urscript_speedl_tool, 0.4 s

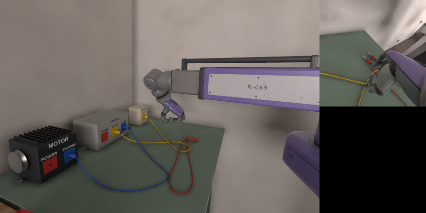R 61 258 784, -14 96 26, 99 12 10, 10, tips 17 27 104, 18 69 105, 6 36 86, -9 32 79, -18 32 70. Base. Camera 348, 1 22 97, 100 -3 0

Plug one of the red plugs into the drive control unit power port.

speedl(in_tool([-0.047, 0.147, 0.029, -0.38, 0.03, 0.61]), a=5)
rq_move(228)
set_thumb([0.000, 0.000, 0.000])
set_index([0.000, 0.000, 0.000])
set_middle([0.000, 0.000, 0.000])
set_ring([0.000, 0.000, 0.000])
set_little([0.000, 0.000, 0.000])
set_base([0.000, 0.000, 0.000])
